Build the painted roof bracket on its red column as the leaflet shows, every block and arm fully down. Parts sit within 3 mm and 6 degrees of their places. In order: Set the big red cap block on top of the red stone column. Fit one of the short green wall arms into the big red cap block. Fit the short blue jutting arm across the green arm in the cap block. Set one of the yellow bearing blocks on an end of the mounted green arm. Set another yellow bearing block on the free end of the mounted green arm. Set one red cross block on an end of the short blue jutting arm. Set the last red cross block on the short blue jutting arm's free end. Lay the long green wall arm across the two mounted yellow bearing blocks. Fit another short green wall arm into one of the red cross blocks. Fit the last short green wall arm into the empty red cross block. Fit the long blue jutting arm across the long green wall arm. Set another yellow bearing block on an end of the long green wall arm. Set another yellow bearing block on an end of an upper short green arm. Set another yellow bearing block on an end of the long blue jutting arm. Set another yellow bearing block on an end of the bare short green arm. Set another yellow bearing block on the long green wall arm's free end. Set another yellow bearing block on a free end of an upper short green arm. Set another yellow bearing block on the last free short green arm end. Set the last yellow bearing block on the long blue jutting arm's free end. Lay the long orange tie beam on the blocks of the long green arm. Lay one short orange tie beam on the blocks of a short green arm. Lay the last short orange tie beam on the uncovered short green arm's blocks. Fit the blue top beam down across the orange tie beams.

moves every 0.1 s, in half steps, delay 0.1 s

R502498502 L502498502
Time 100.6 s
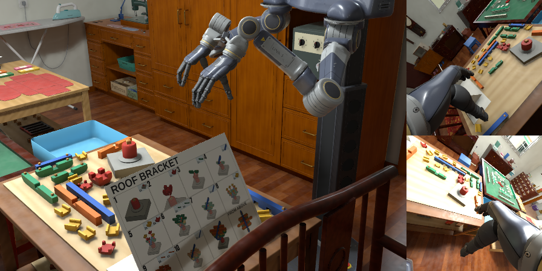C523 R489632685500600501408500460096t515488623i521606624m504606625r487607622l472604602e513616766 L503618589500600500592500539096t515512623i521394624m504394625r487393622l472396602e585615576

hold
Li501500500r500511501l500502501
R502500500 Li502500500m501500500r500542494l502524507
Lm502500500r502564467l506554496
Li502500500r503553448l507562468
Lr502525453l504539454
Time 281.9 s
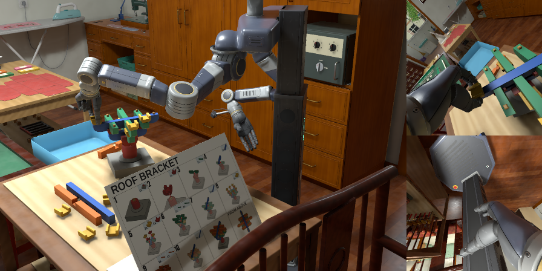C523 R540712720513513402538591517096t515488623i521606624m504606625r487607622l472604602e595667738 L401648631500600503541503409031t515478625i524433626m506431625r490457556l478458551e480617587

hold
hold
L504498504498500502500
L504498506
L502498504498498500500
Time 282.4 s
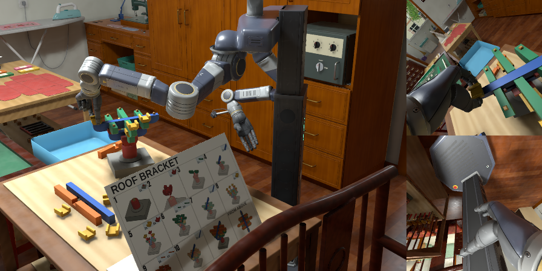C523 R540712720513513402538591517096t515488623i521606624m504606625r487607622l472604602e595667738 L401648631500600502542502409031t515478625i524433626m506431625r490457556l478458551e480617587

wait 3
L504498502t501492498i500504499m500503499
Lt499500500i500501500m500501500
Lt500502500i500498500m500499500
Lt500502500i500497500m500497500
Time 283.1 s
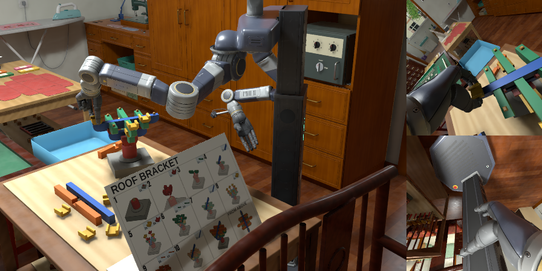C523 R540712720513513402538591517096t515488623i521606624m504606625r487607622l472604602e595667738 L401648631500600502542502409034t515480625i524432626m506431625r490457556l478458551e480617587

Lt500503500i500496500m500496500
Lt500505500i500491500m500493500r500501502l500500501
Lt500503500i500493500m500495500r500501504l500500503
Lt500501500l500501504
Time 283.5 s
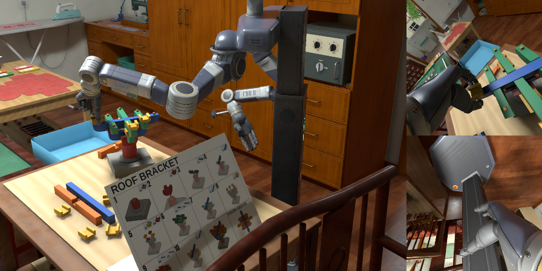C523 R540712720513513402538591517096t515488623i521606624m504606625r487607622l472604602e595667738 L401648631500600502542502409043t515484625i524425626m506425625r490458557l478458552e480617587

Lr500501507l501502506
Lr500501505
L502494502r500501505
L502490502l500500502
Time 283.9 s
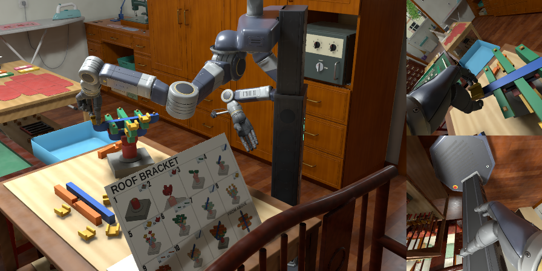C523 R540712720513513402538591517096t515488623i521606624m504606625r487607622l472604602e595667738 L401647631500600502542502409046t515484625i524423626m506424625r490460565l478460558e480617587

L504480500
L504468494500496500500
L505458484500490500500e511474491
L506452472500484502500l501501500
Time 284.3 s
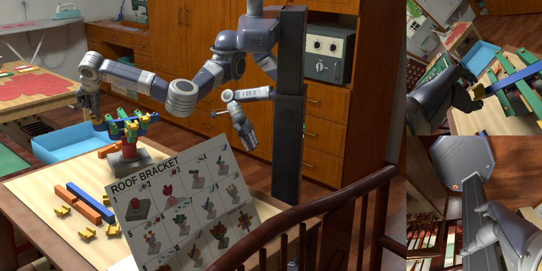C523 R540712720513513402538591517096t515488623i521606624m504606625r487607622l472604602e595667738 L401641629500600502545502411046t515484625i524423626m506424625r490460566l478460559e481614586

L507454457500476502500
L508460443500468500500
L509472429500460500500
L510484415500454500500e551486477
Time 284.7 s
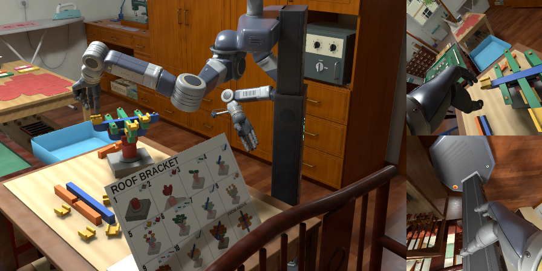C523 R540712720513513402538591517096t515488623i521606624m504606625r487607622l472604602e595667738 L402633617499600502565502424046t515484625i524423626m506424625r490460566l479461559e488610582

L511496401500446500500e559486476
L513506391500438500500
L514522385498434500500
L514538381498434500500e557508486
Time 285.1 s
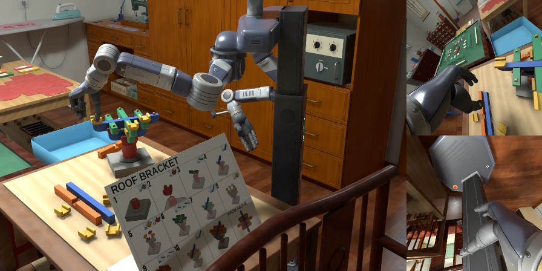C523 R540712720513513402538591517096t515488623i521606624m504606625r487607622l472604602e595668738 L404635593499600501592502460046t515484625i524423626m506424625r490460566l479461559e501609577

Re500500500 L512554379500432502500e549512491
L512568377500432502500e540518493
L512578379498432500500e530524498
L512582379498432500500e512520499
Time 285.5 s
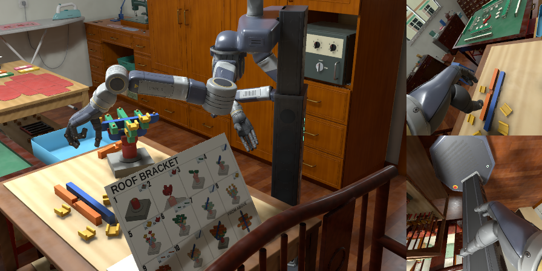C523 R540712720513513402538591517096t515488623i521606624m504606625r487607622l472604602e595667738 L407650566498600501599502511046t515484625i524423626m506424625r490460566l479461559e509613576

L510584385498436500500
L511584395498442500500
L508582409498448500500
L507582421498454500500e472524508
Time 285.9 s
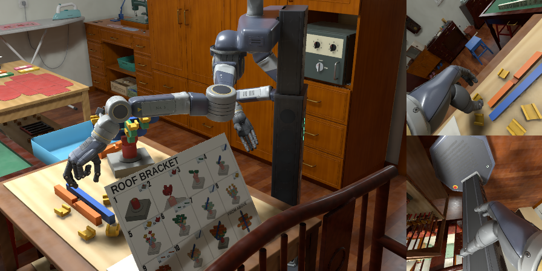C523 R540712720513513402538591517096t515488623i521606624m504606625r487607622l472604602e595667738 L409668542498600500585501553046t515484625i524423626m506424625r490460566l479461559e508618577

L506574437498464500500
L505560452498472500500
L504546466498478500500
L503528480498486500500
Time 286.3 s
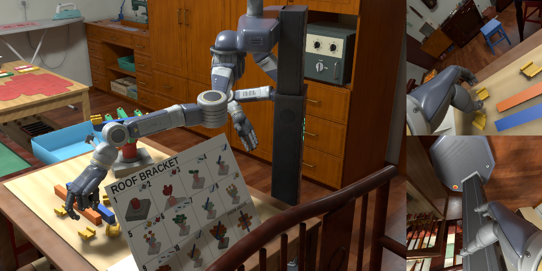C523 R540712720513513402538591517096t515488623i521606624m504606625r487607622l472604602e595667738 L410682530498600499570502571046t515484625i524423626m506424625r490460566l479461559e502623579

L501514490498494500500
hold
hold
hold
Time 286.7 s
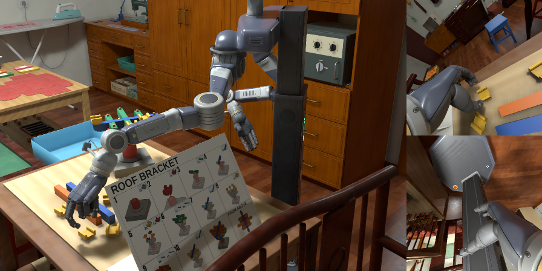C523 R540712720513513402538591517096t515488623i521606624m504606625r487607622l472604602e595667738 L410684529498600498568502573046t515484625i524423626m506424625r490460566l479461559e501624579

L500506502
L500516502
L500528502
L502532502
L502530502
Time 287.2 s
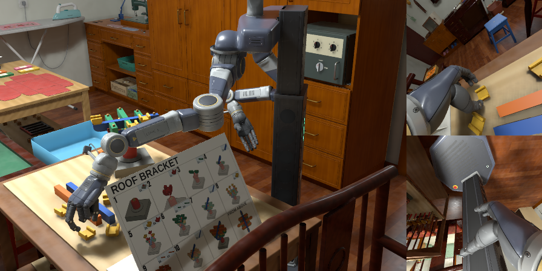C523 R540712720513513402538591517096t515488623i521606624m504606625r487607622l472604602e595667738 L409689529499600498568502573046t515484625i524423626m506424625r490460566l479461559e499627580

L502526502
L502520502
L502514500
L500508500
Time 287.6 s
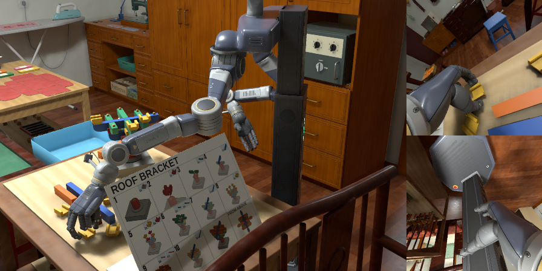C523 R540712720513513402538591517096t515488623i521606624m504606625r487607622l472604602e595667738 L409694529498600498568502573046t515484625i524423626m506424625r490460566l479461559e499629581

L500502502
hold
hold
hold
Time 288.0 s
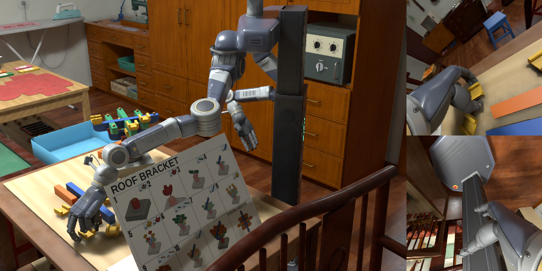C523 R540712720513513402538591517096t515488623i521606624m504606625r487607622l472604602e595667738 L409696529498600498568502573046t515484625i524423626m506424625r490460566l479461559e498630582

Lt500494500i500507500m500505501
Lm500505501
Li500507500m500505500
Lt500495500i500507500m500506500
Lt500495500i500507500m500506500
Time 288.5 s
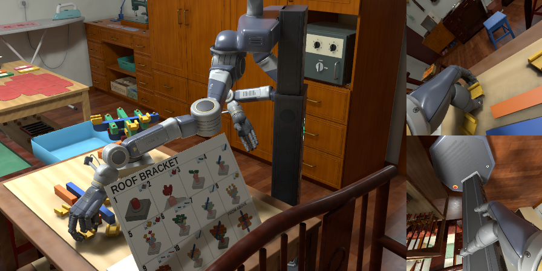C523 R540712720513513402538591517096t515488623i521606624m504606625r487607622l472604602e595667738 L409696529498600498568502573035t515479625i524429626m506429626r490460566l479461559e498630582

Lt500500499i500502500m500506500
Lt501493499i499504499m500502499
Lt501487497i499506498m500503498r500500497l500499498
Lt502481496i499508497m500505497l501500497
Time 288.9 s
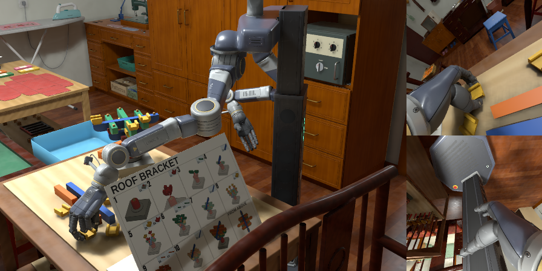C523 R540712720513513402538591517096t515488623i521606624m504606625r487607622l472604602e595667738 L409696529498600498568502573032t515479625i524432626m507431626r490460565l479461559e498630581

Lt502483496
L502494504t502483496i499509497m499507497r500500497l501500497e502494498
L503486510e510488495
L505472522500502500500t502484497i498510498r500500497l500500498e519484491
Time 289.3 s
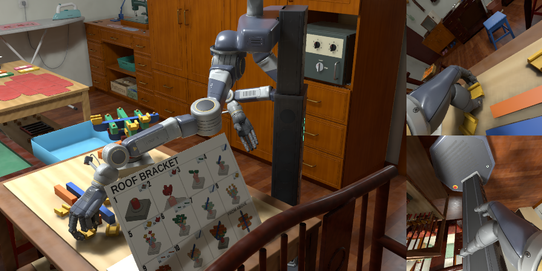C523 R540712720513513402538591517096t515488623i521606624m504606625r487607622l472604602e595667738 L409694529498600498568502573031t515478624i524432625m506431625r491460561l480461555e499629581

L506456536500506500500m500507498r500500497l500500498e531482488
L507440550500508500500e537476485
L508424564500508500500i499509498r500499497l500499498e535466484
L509414580500510500500e539458485
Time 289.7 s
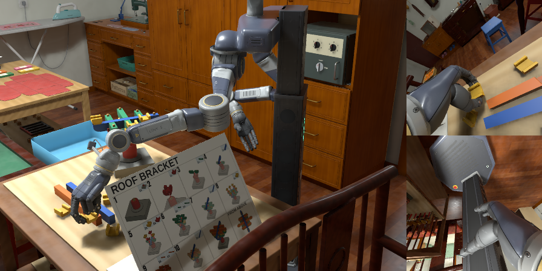C523 R540712720513513402538591517096t515488623i521606624m504606625r487607622l472604602e595667738 L410685538498600498571503570031t515478625i524432626m506432625r491460559l479461553e505625579

L510410594502514500500e533458488
L511410607502516500500r499499499l500499499e525456490
L512412619502516498500e520456493
Re500498500 L513410627502516498500e512454495
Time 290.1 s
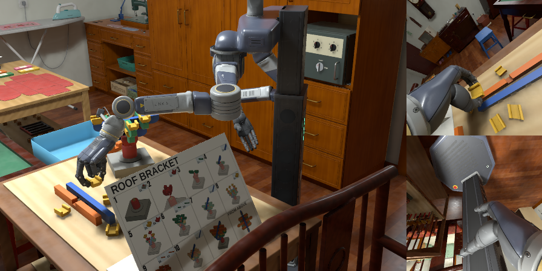C523 R540712720513513402538591517096t515488623i521606624m504606625r487607622l472604602e595668738 L413663562498600498579503561031t515478625i524432626m506432625r490459557l479459552e514613575

L513408629502518500500t501484496r500499499l500499499e502454498
L513412627502518500500e494454500
L513420627502518498500e480452503
L510430624502518498500e470454506
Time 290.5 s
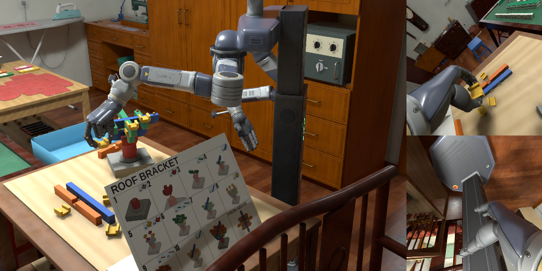C523 R540712720513513402538591517096t515488623i521606624m504606625r487607622l472604602e595667738 L415645589498600498586503551031t514478624i524432626m506431625r490458556l478458551e513603576

L510446616500516500500e470464506
L509464604500514500500e468474506
L510480590502512498500e464482508
L507490572502510500500e470486508
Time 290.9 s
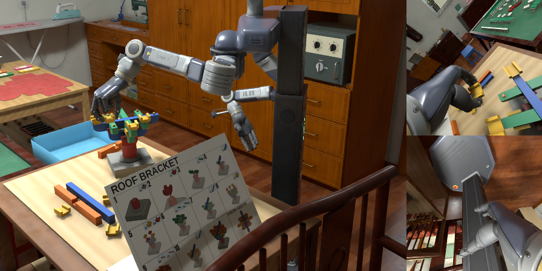C523 R540712720513513402538591517096t515488623i521606624m504606625r487607622l472604602e595667738 L417637612498600498591503541031t514478624i524432626m506431625r490458556l478458551e506597577

L506496558502508500500
L507500542502506500500
L504504528500506500500
L503508516
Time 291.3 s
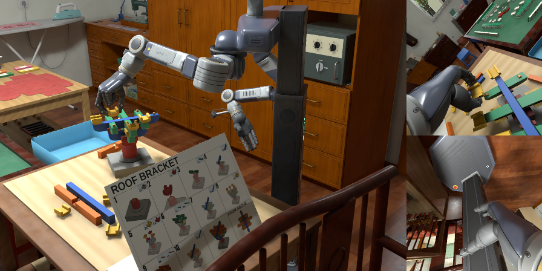C523 R540712720513513402538591517096t515488623i521606624m504606625r487607622l472604602e595667738 L418637621498600499593502537031t514478624i524432626m506431625r490458556l478458551e502596578

L503516508
L502522502
L502524502
L502520502
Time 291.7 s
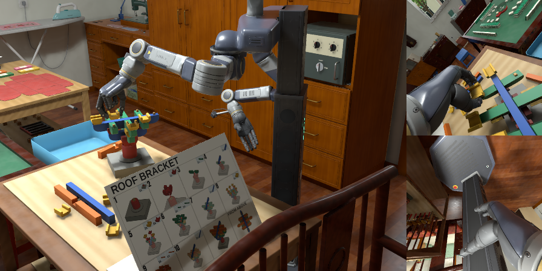C523 R540712720513513402538591517096t515488623i521606624m504606625r487607622l472604602e595667738 L418641622498600499593502536031t514478624i524432626m506431625r490458556l478458551e501598578

L502514500
L502508502
hold
hold
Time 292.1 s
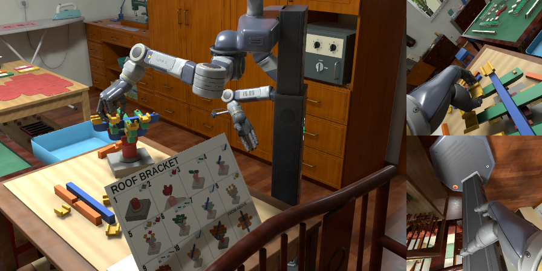C523 R540712720513513402538591517096t515488623i521606624m504606625r487607622l472604602e595667738 L418644622498600499593502536031t514478624i524432626m506431625r490458556l478458551e501600578

hold
L500498500502498500500
L500500500502496500500
L500500502502496502500
L500502502
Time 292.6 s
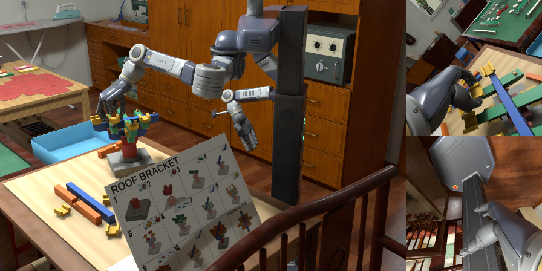C523 R540712720513513402538591517096t515488623i521606624m504606625r487607622l472604602e595667738 L417644622498600500592502538031t514478624i524432626m506431625r490458556l478458551e501600578

L500506500e498498502
L502510502
L502512502
L502510502
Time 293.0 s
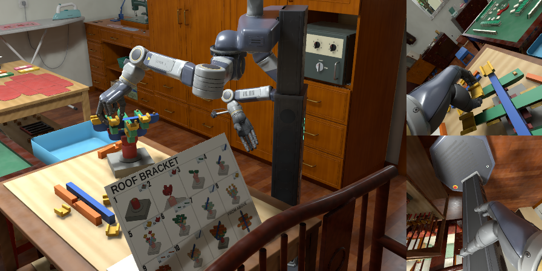C523 R540712720513513402538591517096t515488623i521606624m504606625r487607622l472604602e595667738 L417646622497600501592502538031t514478624i524432626m506431625r490458556l478458551e501601578

L502506500
hold
L504500502
hold
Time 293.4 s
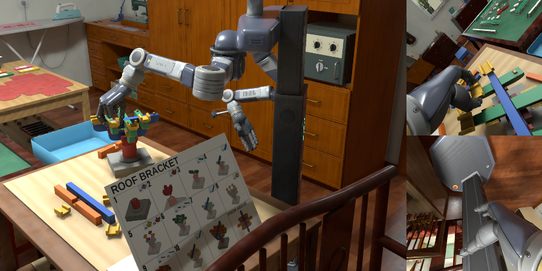C523 R540712720513513402538591517096t515488623i521606624m504606625r487607622l472604602e595667738 L417647622497600501592502538031t514478624i524432626m506431625r490458556l478458551e501601578

hold
hold
Lt501492499i500505499m500503499
Lt500499500i500501500m500501500
Lt500502500i500498500m500498500
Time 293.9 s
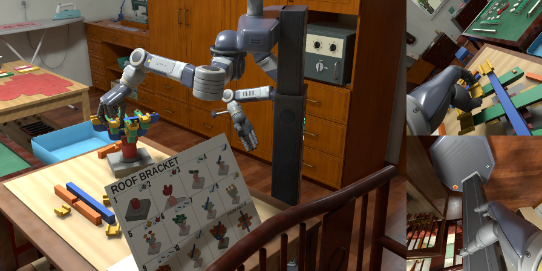C523 R540712720513513402538591517096t515488623i521606624m504606625r487607622l472604602e595667738 L417647622497600501592502538032t514479625i524432626m507431625r490458556l478458551e501602578

Lt500502500i500497500m500497500
Lt500503500i500496500m500496500
Lt500505500i500492500m500494500r500501502l500501501
Lt501503500r500503503l501503503
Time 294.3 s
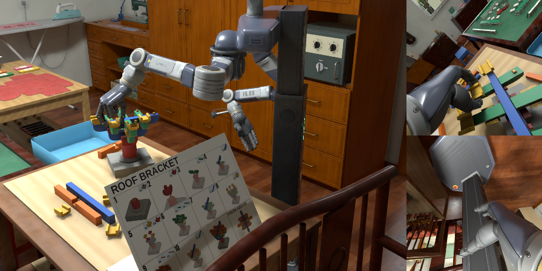C523 R540712720513513402538591517096t515488623i521606624m504606625r487607622l472604602e595667738 L417647622497600501592502538040t514482625i524427626m507427625r490458556l478458551e501602578

Li500496500r500501506l500501504
Lr500501504l500501503
Lr500500503l500499504
L502496502r500500502l501501504
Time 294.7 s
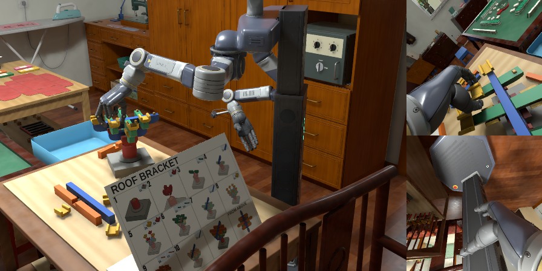C523 R540712720513513402538591517096t515488623i521606624m504606625r487607622l472604602e595667738 L417647622497600501592502538046t515484625i524423626m507424625r490460562l478460555e501602578

L502490502r500500502l501501504
L502480498500498500500r500500502
L502470494500496500500r500500502
L503458484500492500500r500500502
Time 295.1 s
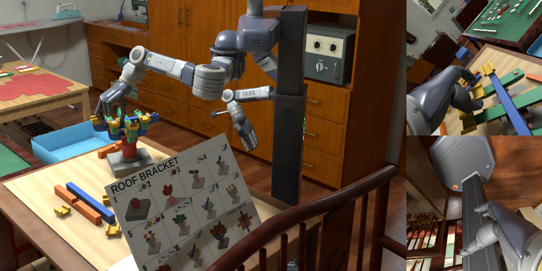C523 R540712720513513402538591517096t515488623i521606624m504606625r487607622l472604602e595667738 L417644621497600501592502540046t515484625i524423626m507424625r490460564l479461559e501600578

L506450472500488500500e514470501
L509454457500484500500e522468501
L510462441500478500500
L511478427500470500500
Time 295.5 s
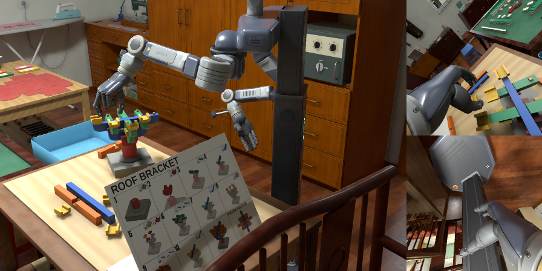C523 R540712720513513402538591517096t515488623i521606624m504606625r487607622l472604602e595667738 L419634612497600500586502551046t515484625i524423626m507424625r490460566l479461559e505594578

L512496415500466500500
L513516401500460500500e528504496
L514536387498456500500e530512494
L516554381498454498500e522518495
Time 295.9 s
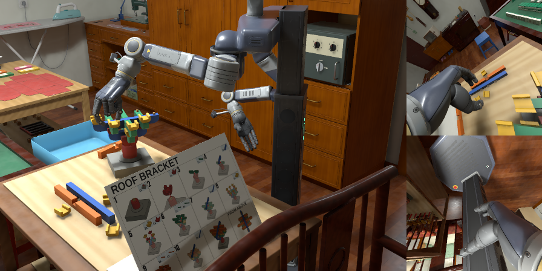C523 R540712720513513402538591517096t515488623i521606624m504606625r487607622l472604602e595667738 L421636593497600500570502571046t515484625i524423626m507424625r490460566l479461559e510595577

L516570379498452498500e510530495
L516580379498450500500e502538496
L514584381498452500500e498542496
L514584385498454500500e488542499
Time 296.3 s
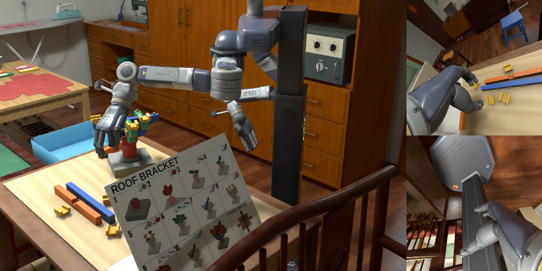C523 R540712720513513402538591517096t515488623i521606624m504606625r487607622l472604602e595667738 L424655563499600499536501593046t515484625i524423626m507424625r490460566l479461559e513604575

Re500504500 L513584395498458500500e478542501
L512584407498462500500e474544504
L509580421498468500500e470544506
L508574435498474500500e472540508
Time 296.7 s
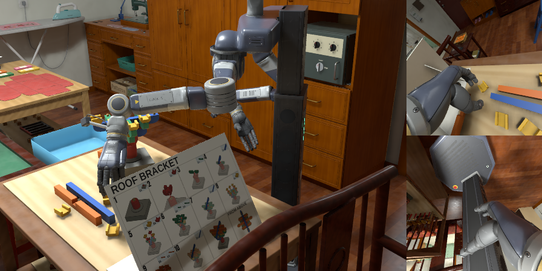C523 R540712720513513402538591517096t515488623i521606624m504606625r487607622l472604602e595667738 L427671543500600499511501599046t515484625i524423626m507424625r490460566l479461559e509611576

L507562449498480500500e470532508
L504544466498486500500
L503528480498490500500
L501514490
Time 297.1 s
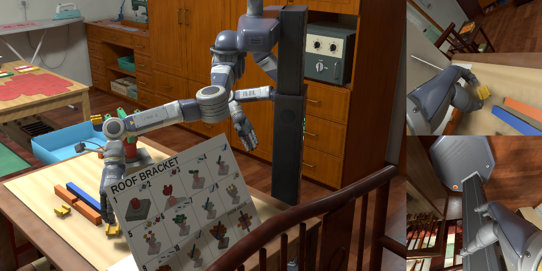C523 R540712720513513402538591517096t515488623i521606624m504606625r487607622l472604602e595667738 L428684533501600498496502600046t515484625i524423626m507424625r490460566l479461559e503618578

hold
hold
hold
L500506502
L500516500
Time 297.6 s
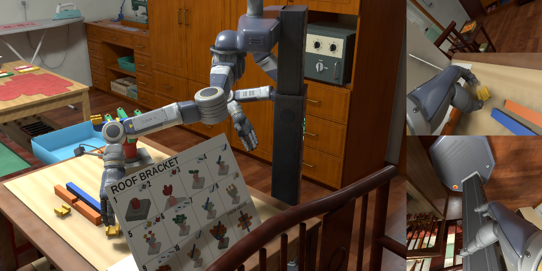C523 R540712720513513402538591517096t515488623i521606624m504606625r487607622l472604602e595667738 L428685532500600498495502600046t515484625i524423626m507424625r490460566l479461559e502619578

L500526500
L502532502
L502532504
L502526502
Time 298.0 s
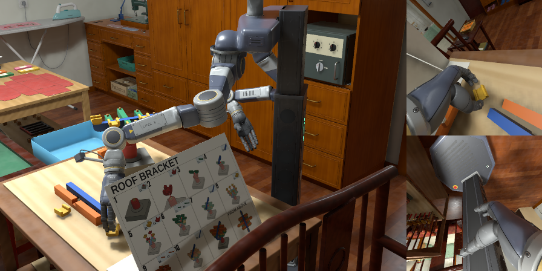C523 R540712720513513402538591517096t515488623i521606624m504606625r487607622l472604602e595667738 L428692532501600498495502600046t515484625i524423626m507424625r490460566l479461559e501623579

L502520502
L502514500
L502508500
hold
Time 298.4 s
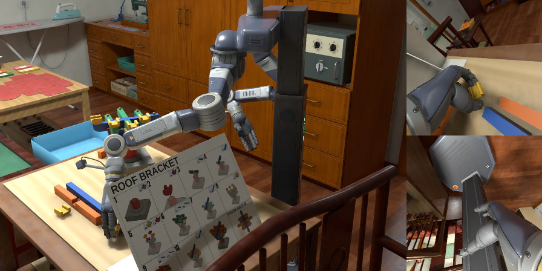C523 R540712720513513402538591517096t515488623i521606624m504606625r487607622l472604602e595667738 L428696532501600498495502600046t515484625i524423626m507424625r490460566l479461559e501625580

L500500502
hold
hold
hold
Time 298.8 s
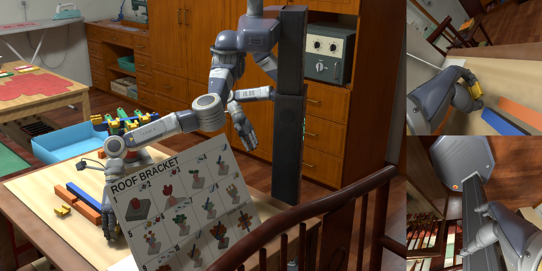C523 R540712720513513402538591517096t515488623i521606624m504606625r487607622l472604602e595667738 L428696532500600498495502600046t515484625i524423626m507424625r490460566l479461559e500625580

Lt500495500i500507500m500505500
hold
Lt500495500i500507500m500505500
Lt500495500i499507500m500505500
Lt500495500i500507500m500505500
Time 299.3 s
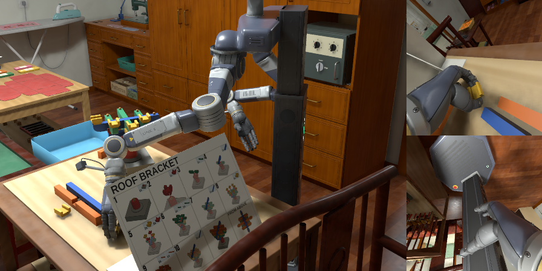C523 R540712720513513402538591517096t515488623i521606624m504606625r487607622l472604602e595667738 L428696532500600498495502600034t515479625i524430626m507429625r490460566l479461559e500625580

Lt500500499i500502499m500505500
Lt500495499i500504499m500501499
L502498502t501488497i499506498m500503498r500499498l500499498
Lt502482497i499508498m499504498r500500497l500500497
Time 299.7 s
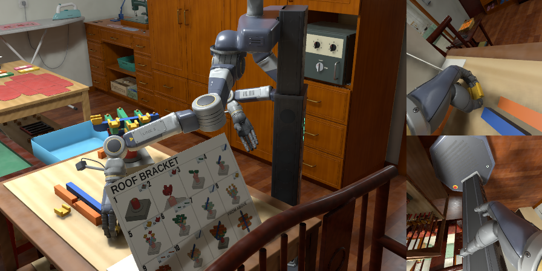C523 R540712720513513402538591517096t515488623i521606624m504606625r487607622l472604602e595667738 L428696532500600498495502600033t515479624i524432626m507431625r490460565l479461559e500625580

Lm499506498l501500497
L502494500i498509498r500500497l501500498
L502486500r500500497l501499498e504488498
L502470504500502502500m500506498l500500498e510482493
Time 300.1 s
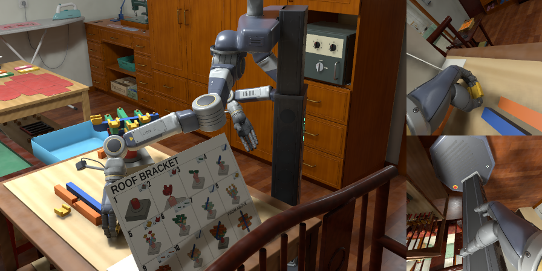C523 R540712720513513402538591517096t515488623i521606624m504606625r487607622l472604602e595667738 L428696532500600498495502600031t515478624i524432626m506431625r490460562l479461556e501625580

L503452510500504500500r500500497l500500498e513474491
L501436520500510500500e519466489
L498420534500520500500r500499497l500499498e533460488
L497410548500528500500e537454487
